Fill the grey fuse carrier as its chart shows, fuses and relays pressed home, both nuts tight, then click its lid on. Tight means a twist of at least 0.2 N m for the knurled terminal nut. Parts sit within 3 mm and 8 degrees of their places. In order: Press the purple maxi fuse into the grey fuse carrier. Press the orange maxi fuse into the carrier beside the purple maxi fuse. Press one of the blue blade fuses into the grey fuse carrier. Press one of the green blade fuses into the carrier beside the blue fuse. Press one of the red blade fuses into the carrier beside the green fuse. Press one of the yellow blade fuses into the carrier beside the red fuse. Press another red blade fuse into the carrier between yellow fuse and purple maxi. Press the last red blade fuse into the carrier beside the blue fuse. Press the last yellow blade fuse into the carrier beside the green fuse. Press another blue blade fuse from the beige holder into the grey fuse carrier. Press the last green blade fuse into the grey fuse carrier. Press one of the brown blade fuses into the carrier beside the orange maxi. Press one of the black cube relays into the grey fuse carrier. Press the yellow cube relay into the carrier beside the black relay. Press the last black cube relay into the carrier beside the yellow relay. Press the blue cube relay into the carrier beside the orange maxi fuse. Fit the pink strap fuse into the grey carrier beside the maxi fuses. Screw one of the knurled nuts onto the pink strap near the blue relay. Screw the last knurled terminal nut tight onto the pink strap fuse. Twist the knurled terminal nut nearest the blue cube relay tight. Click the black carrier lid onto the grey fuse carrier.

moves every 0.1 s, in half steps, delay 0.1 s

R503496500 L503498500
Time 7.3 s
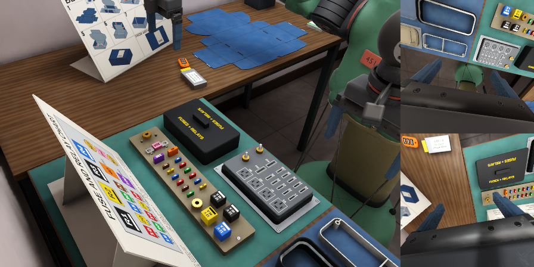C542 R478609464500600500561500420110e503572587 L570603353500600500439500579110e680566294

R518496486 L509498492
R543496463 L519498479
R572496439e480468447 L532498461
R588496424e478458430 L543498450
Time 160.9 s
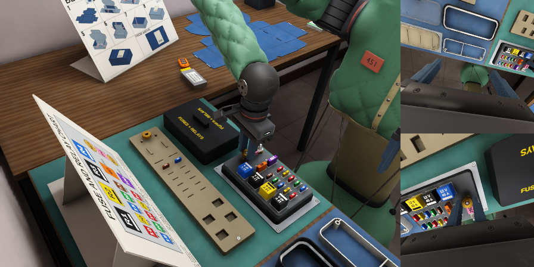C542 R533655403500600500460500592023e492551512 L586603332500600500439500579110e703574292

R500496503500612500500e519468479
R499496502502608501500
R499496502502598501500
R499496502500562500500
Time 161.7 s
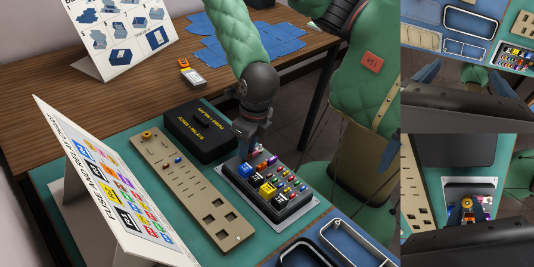C542 R533655403500600500565500576023e497540509 L586603332500600500439500579110e703574292

hold
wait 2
R500496503500466500510
R500496503500432500506
R500494503500410500500e482536501
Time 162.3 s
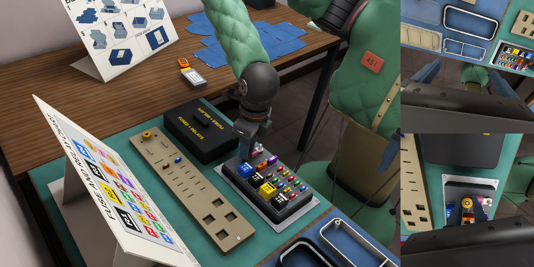C542 R533655403500600500551500586023e497542509 L586603332500600500439500579110e703574292

R500494503500396500500
R500494503500390500500e480540500
R500494503500390500500
R500494503500390500500e483538499
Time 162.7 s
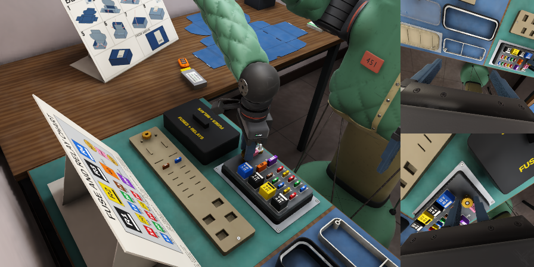C542 R533655403500600500477500597029e493549511 L586603332500600500439500579110e703574292

R500498503500388500500
R500498503500388500500e486536499
R500498503500386500500
R500498503500388500500e487534497
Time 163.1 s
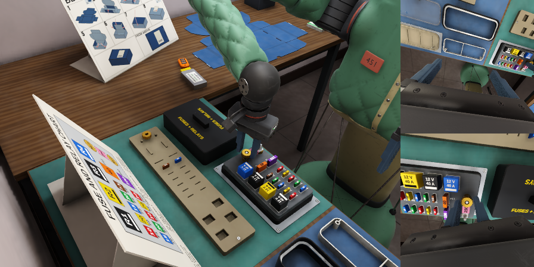C542 R533655403500600500412500548029e490555513 L586603332500600500439500579110e703574292

R500498503500390500500
R500496503501388498500e490530497
R500498503501388498500
R502498501498388499500e490530497
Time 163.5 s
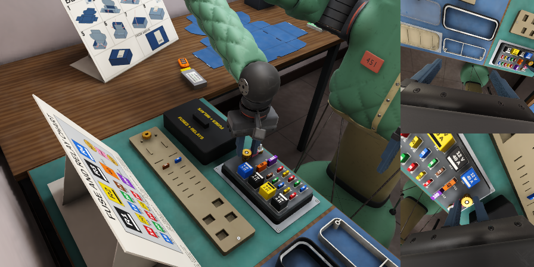C542 R533655403500600501406500467029e487561514 L586603332500600500439500579110e703574292

R502498501498390499500
R499496502500386500500e492526494
R500498503500388500500
R500498503500390500500e492526497
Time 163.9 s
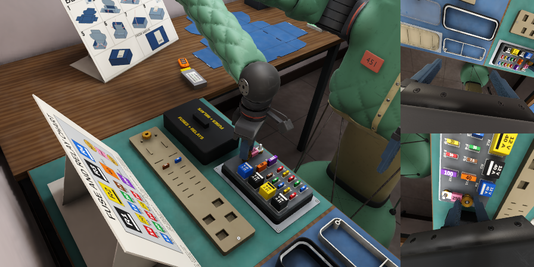C542 R533655403500600500461500408029e486566515 L586603332500600500439500579110e703574292

R500498503500388500500
R502500501500388500500e492524497
R502500501498388499500
R500498500500390500500e494522495
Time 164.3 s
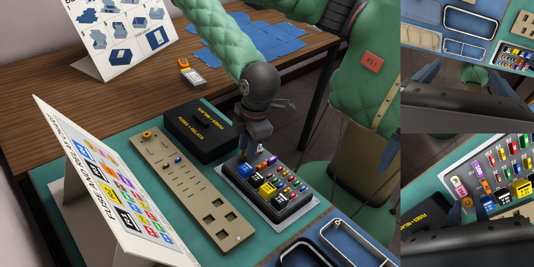C542 R533655403499600500542500409029e484571515 L586603332500600500439500579110e703574292

R500500503500388500500
R500498503500390500500e495520496
R500498503500394500500
R502498501500402500500e496520492
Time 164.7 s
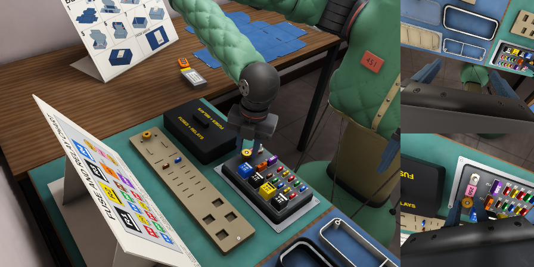C542 R533655403500600500595500470029e483575516 L586603332500600500439500579110e703574292

R500500503500438500500
R500498503500474500500
hold
hold
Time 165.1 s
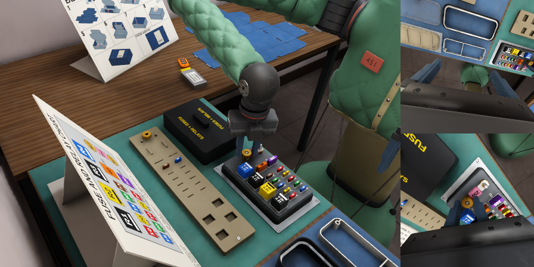C542 R533655403500600500600500508029e483577516 L586603332500600500439500579110e703574292

R499496502500532500487
R499496502500566500500e502494491
R500498503500588500500
R500498503500604500500e503488492
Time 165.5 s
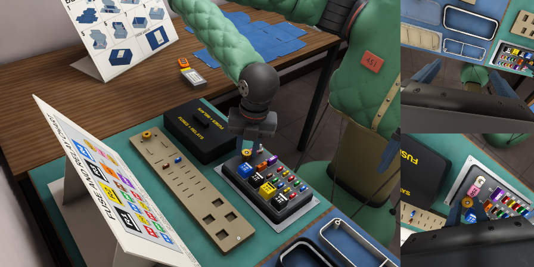C542 R533655403500600500597500476024e483576516 L586603332500600500439500579110e703574292

R500498503500608500500
R500498503500610500500e504486491
R500498503500610500500
R500498503502610501490
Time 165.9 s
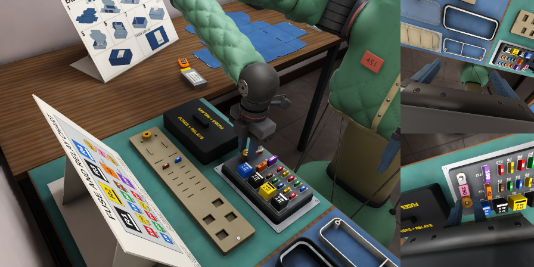C542 R533655403500600500550500413023e484572515 L586603332500600500439500579110e703574292

R500498503502608501500e504486488
R500498503502608501500
R500498503502610501500e504482491
R500498503502610501500
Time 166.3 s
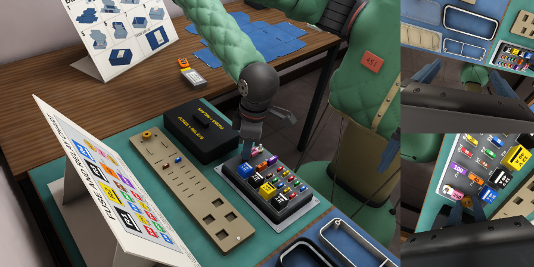C542 R533655403500600500470500405023e485569515 L586603332500600500439500579110e703574292

R500498503502608501500e506482489
R500498503500608500500
R500498503500608500500e506482489
R500498503500612500500
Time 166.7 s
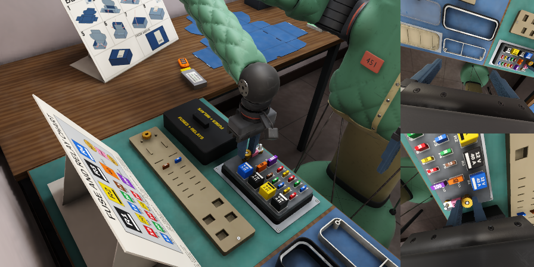C542 R533655403500600500410500456023e486564514 L586603332500600500439500579110e703574292

R500498503500612500500e507482488
R500498503500610500500
R499498502500610500500e510478487
R499498502500612500500
